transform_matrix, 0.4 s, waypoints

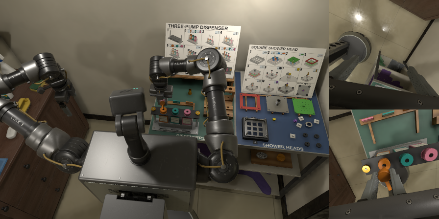R 502 0 1055, 0 0 -100, -5 -100 0, 26. L 380 420 1166, 0 0 -100, 99 16 0, 110. Base. Camera -260 -150 2057, 58 11 -81, 11 -99 -6
right matrix: 0.999 -0.050 0.001 0.502 -0.050 -0.999 0.000 0.000 0.001 0.000 -1.000 1.055; gripper: 0.026
left matrix: -0.156 0.988 0.002 0.380 0.988 0.156 0.001 0.420 0.001 0.002 -1.000 1.166; gripper: 0.110
base: 0.000 0.000 0.000

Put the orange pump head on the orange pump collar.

right matrix: 0.998 -0.058 -0.001 0.503 -0.058 -0.998 -0.003 0.000 -0.001 0.003 -1.000 1.038; gripper: 0.021
left matrix: -0.153 0.988 0.001 0.380 0.988 0.153 0.000 0.420 -0.001 0.001 -1.000 1.166
